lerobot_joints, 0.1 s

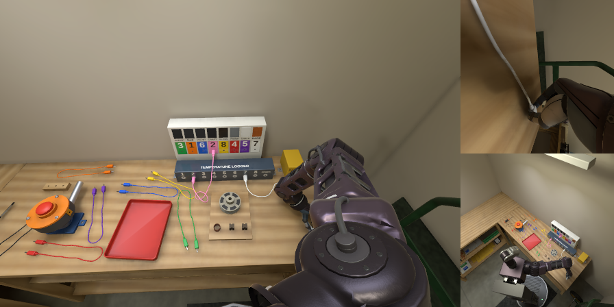R joints 54 60 -127 67 90 -74 119, 162 -473 13, -59 31 -74, -46 -89 0, 2, tips 13 30 104, 13 50 105, 5 37 56, -8 33 50, -17 33 45. Torso joints 848. Base. Head -37 46. Camera 115 -52 725, 56 -42 -72, -60 -80 0
{"j1.pos": 54.4, "j2.pos": 59.8, "j3.pos": -127.1, "j4.pos": 67.4, "j5.pos": 89.5, "j6.pos": -73.6, "j7.pos": 118.6, "grip.pos": 2, "thumb_x.pos": 12.7, "thumb_y.pos": 29.5, "thumb_z.pos": 104.1, "index_x.pos": 13.2, "index_y.pos": 50.2, "index_z.pos": 105.2, "middle_x.pos": 5.5, "middle_y.pos": 37.1, "middle_z.pos": 55.6, "ring_x.pos": -7.8, "ring_y.pos": 33.4, "ring_z.pos": 50.5, "little_x.pos": -17.5, "little_y.pos": 32.7, "little_z.pos": 45.5, "t1.pos": 847.7, "forward.pos": 0.0, "left.pos": 0.0, "turn_left.pos": 0.0, "pan.pos": -36.9, "tilt.pos": 46.0}

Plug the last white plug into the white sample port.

{"j1.pos": 55.9, "j2.pos": 61.0, "j3.pos": -127.3, "j4.pos": 69.6, "j5.pos": 88.4, "j6.pos": -74.6, "j7.pos": 119.2, "grip.pos": 0, "thumb_x.pos": 14.3, "thumb_y.pos": 45.0, "thumb_z.pos": 98.6, "index_x.pos": 15.7, "index_y.pos": 34.2, "index_z.pos": 99.2, "middle_x.pos": 5.4, "middle_y.pos": 37.0, "middle_z.pos": 54.3, "ring_x.pos": -7.8, "ring_y.pos": 33.4, "ring_z.pos": 48.9, "little_x.pos": -17.2, "little_y.pos": 32.7, "little_z.pos": 44.2, "t1.pos": 847.9, "forward.pos": 0.0, "left.pos": 0.0, "turn_left.pos": 0.0, "pan.pos": -36.9, "tilt.pos": 46.0}
